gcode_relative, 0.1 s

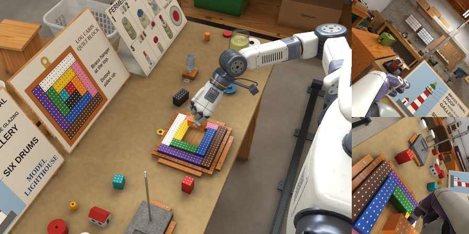R 471 -257 86, 40 -2 -92, 4 100 -1, 13, tips 15 27 124, 16 66 125, 7 45 63, -10 42 56, -22 42 51. L 453 421 257, 65 -76 -6, -76 -65 -3, 96, tips 15 12 123, 21 -106 124, 4 -106 125, -13 -107 122, -28 -104 102. Base. Camera 197 569 1043, 27 -62 -74, -92 -39 0

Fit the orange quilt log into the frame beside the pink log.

T1 G91 G1 X0.1 Y-1.5 Z-2.6 A-0.1 B-0.1 C0.2 S0.0
T1 M100 (ring) 0.1 1.7 -0.7
